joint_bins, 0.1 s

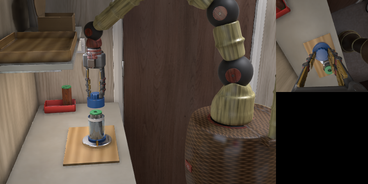R joints 37 16 29 82 0 51 -102, 518 -368 205, 0 -1 -100, -91 42 0, 46. Torso joints 285. Base. Camera 675 1076 676, -23 -92 -31, -97 24 0

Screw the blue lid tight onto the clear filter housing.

121 121 129 134 129 126 119 71 128 128 128 128
